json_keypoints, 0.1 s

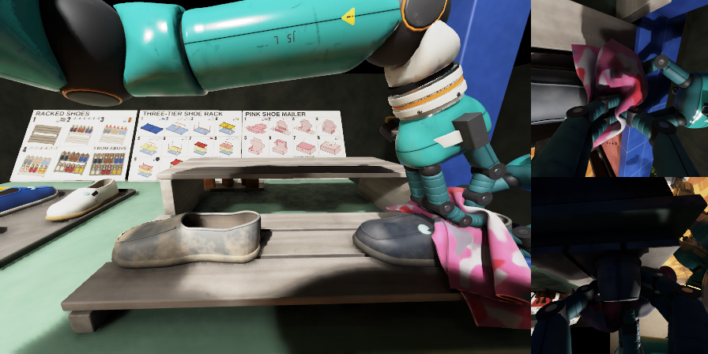R 422 -289 69, -1 75 -67, -100 -2 0, 47, tips 0 -32 145, 12 33 146, -12 32 146. L 410 -253 100, 3 -54 -84, 4 -84 54, 0, tips 0 7 146, 12 -5 147, -12 -3 147. Base. Head 0 15. Camera 190 0 203, 97 0 -26, 0 -100 0
{"right": {"points": [423.5, -378.2, 149.1, 455.3, -288.1, 69.1, 388.2, -289.4, 69.2], "thumb": [0.0, -31.9, 144.9], "index": [11.5, 33.0, 146.4], "middle": [-11.5, 31.7, 146.1]}, "left": {"points": [406.6, -188.9, 201.0, 410.7, -261.6, 105.1, 410.0, -244.7, 94.4], "thumb": [0.0, 7.2, 146.3], "index": [11.5, -4.6, 146.7], "middle": [-11.5, -3.1, 147.5]}, "base": [0.0, 0.0, 0.000], "head": [-0.001, 0.263]}

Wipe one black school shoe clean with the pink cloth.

{"right": {"points": [423.5, -378.3, 148.9, 448.2, -288.4, 68.9, 395.5, -289.4, 68.9], "thumb": [0.0, -7.6, 137.3], "index": [11.5, 12.0, 141.3], "middle": [-11.5, 11.9, 141.1]}, "left": {"points": [407.7, -208.4, 195.1, 411.8, -287.7, 104.6, 411.1, -271.7, 92.7], "thumb": [0.0, -19.5, 130.6], "index": [11.5, 14.7, 136.3], "middle": [-11.5, 18.5, 135.7]}, "base": [0.0, 0.2, 0.000]}
